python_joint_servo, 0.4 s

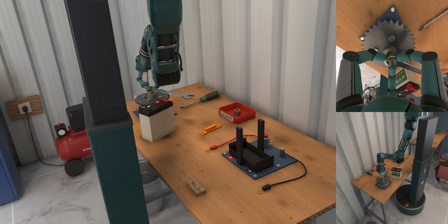R joints -83 22 92 22 -88 144, 101 447 111, 4 -10 -99, 55 -83 11, 27, tips 0 -24 135, 18 10 136, -18 11 136. Torso joints 739. Base. Camera -140 -801 573, 21 89 -41, 95 -28 -11
arm.servo_j([-1.450, 0.387, 1.612, 0.382, -1.538, 2.521])
arm.gripper.move(0.027)
arm.move_thumb(0.000, -0.024, 0.135)
arm.move_index(0.018, 0.010, 0.136)
arm.move_middle(-0.018, 0.011, 0.136)
torso.move(0.739)
base.move(0.000, 0.000, 0.000)

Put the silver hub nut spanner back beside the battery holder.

arm.servo_j([-1.452, 0.390, 1.617, 0.378, -1.549, 2.525])
arm.gripper.move(0.012)
arm.move_thumb(0.000, -0.006, 0.123)
arm.move_index(-0.007, -0.002, 0.114)
arm.move_middle(0.008, -0.001, 0.113)
